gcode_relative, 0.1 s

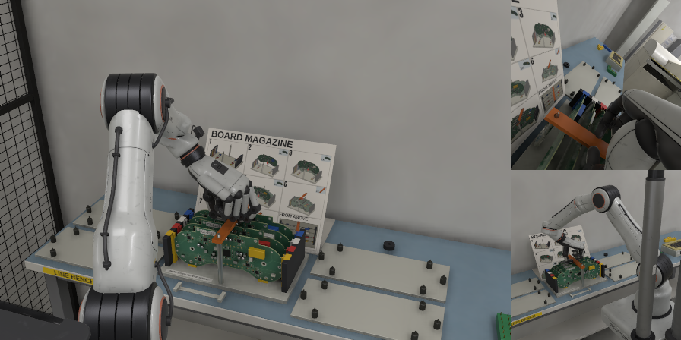R 647 69 128, 0 -5 -100, -2 -100 5, 7, tips 26 47 154, 26 86 156, 9 64 89, -14 61 80, -31 60 72. Base. Camera -508 -430 920, 83 31 -45, 35 -94 -1

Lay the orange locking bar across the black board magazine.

G91 G1 X0.0 Y0.0 Z0.0 A0.0 B0.0 C0.0 S4.7
M100 (thumb) -1.0 -7.0 2.0
M100 (index) 0.0 5.0 2.0
